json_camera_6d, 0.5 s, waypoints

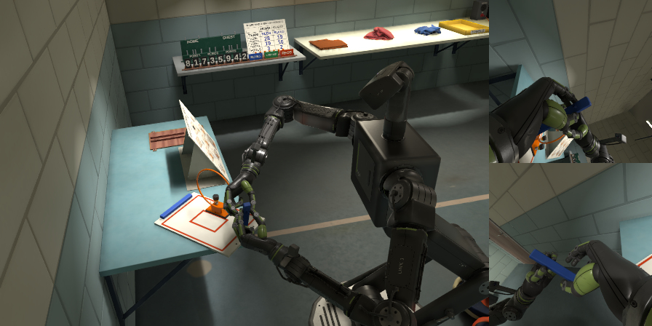R -3 150 1318, 28 82 -50, -96 21 -19, 38, tips 15 20 124, 24 73 126, 6 73 125, -10 40 66, -21 39 59. L 6 152 1261, -24 -84 48, 97 -18 16, 16, tips 15 -30 124, 25 -60 127, 6 -61 124, -10 -43 56, -22 -42 51. Base. Camera 1724, -6 -86 -51
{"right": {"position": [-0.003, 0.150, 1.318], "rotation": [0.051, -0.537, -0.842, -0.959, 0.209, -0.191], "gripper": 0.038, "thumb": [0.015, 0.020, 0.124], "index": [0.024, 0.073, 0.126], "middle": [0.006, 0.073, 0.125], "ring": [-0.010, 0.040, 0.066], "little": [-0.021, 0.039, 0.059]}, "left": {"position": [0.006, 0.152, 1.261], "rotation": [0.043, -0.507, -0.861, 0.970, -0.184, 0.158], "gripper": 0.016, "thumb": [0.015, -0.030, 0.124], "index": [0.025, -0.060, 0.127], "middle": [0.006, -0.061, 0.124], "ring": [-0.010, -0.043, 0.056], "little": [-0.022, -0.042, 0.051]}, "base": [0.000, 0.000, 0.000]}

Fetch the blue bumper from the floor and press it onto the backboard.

{"right": {"position": [0.001, 0.160, 1.312], "rotation": [0.050, -0.536, -0.843, -0.959, 0.209, -0.190], "gripper": 0.038, "thumb": [0.015, 0.020, 0.124], "index": [0.024, 0.074, 0.125], "middle": [0.006, 0.073, 0.125], "ring": [-0.010, 0.040, 0.066], "little": [-0.021, 0.039, 0.059]}, "left": {"position": [0.006, 0.153, 1.261], "rotation": [0.043, -0.507, -0.861, 0.970, -0.185, 0.158], "gripper": 0.001, "thumb": [0.019, -0.051, 0.117], "index": [0.022, -0.047, 0.123], "middle": [0.006, -0.054, 0.121], "ring": [-0.010, -0.043, 0.055], "little": [-0.021, -0.041, 0.051]}, "base": [0.000, 0.000, 0.000]}
